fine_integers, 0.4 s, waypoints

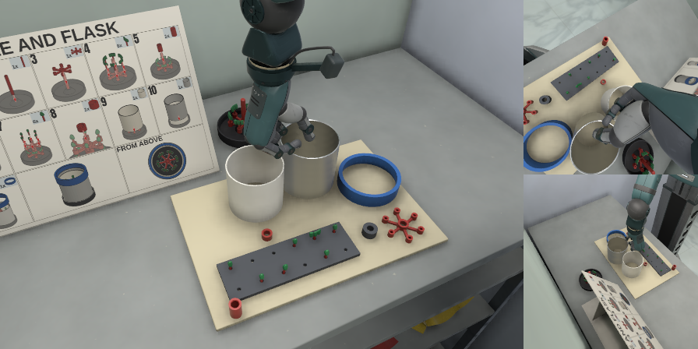R 535 160 133, 1 -60 -80, -2 80 -60, 5, tips 21 20 124, 20 41 115, 6 40 63. Base. Camera 131 447 573, 61 -34 -72, -50 -87 -1
53545,15970,13255,-375,29719,-9952,507,2100,2045,12438,1990,4096,11529,570,4008,6333,0,0,0

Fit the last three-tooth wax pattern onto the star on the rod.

49211,17199,11838,-10424,25947,-8727,552,2092,2035,12436,1991,4062,11480,566,3975,6366,18,1,5
